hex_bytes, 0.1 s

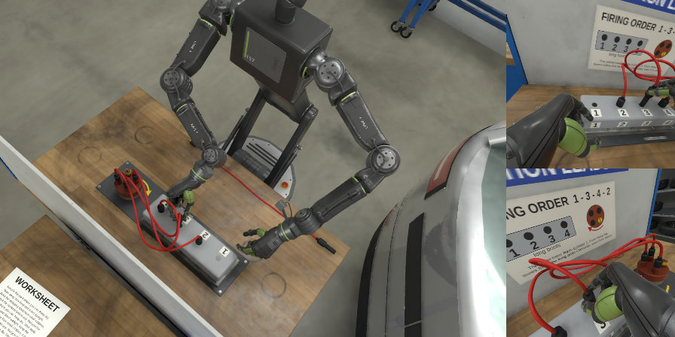R -88 1203 503, 3 68 -73, -100 0 -4, 7, tips 15 31 124, 16 61 125, 7 45 63, -10 43 56, -22 42 51. L 121 1241 448, -63 71 33, 47 1 88, 18, tips 15 -24 124, 15 -70 126, 6 -44 74, -10 -40 66, -21 -39 59. Base. Camera 1369, 11 86 50, 99 -12 0

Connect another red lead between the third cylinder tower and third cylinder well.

7E380682481A80581EFFF800800800800800800800800800800800800800800800800800800800800800D16800800800800800800800800800800800800800800800800800800
